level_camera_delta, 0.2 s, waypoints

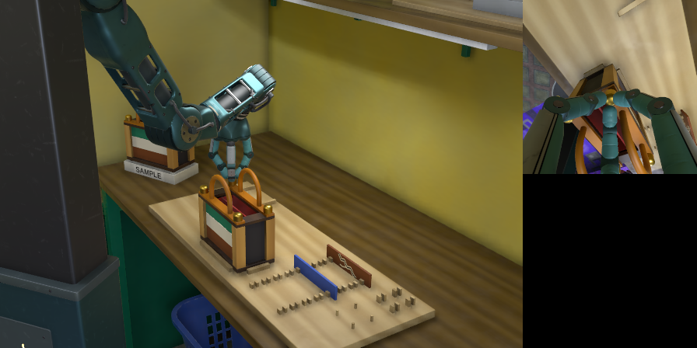R -75 637 1495, 0 100 0, 89 0 -46, 10, tips 0 -14 151, 12 7 151, -11 6 151. Base. Camera 813, 0 39 92, 100 1 0

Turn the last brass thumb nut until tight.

R501507500499551500490t500503499i496497498m505497498
